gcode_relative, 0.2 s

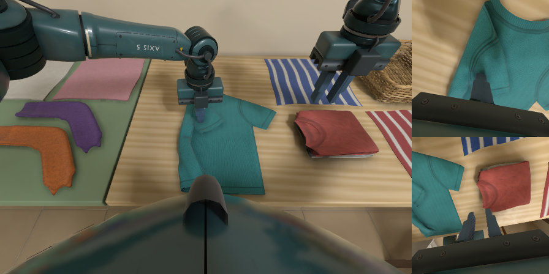R 421 -248 160, -1 0 -100, 0 -100 0, 23. L 494 16 18, -1 2 -100, 11 -99 -2, 0. Base. Head 0 52. Camera 104 0 424, 62 0 -79, 0 -100 0

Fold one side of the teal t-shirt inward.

T2 G91 G1 X0.4 Y-0.7 Z0.1 A0.0 B0.0 C-0.3 S0.2
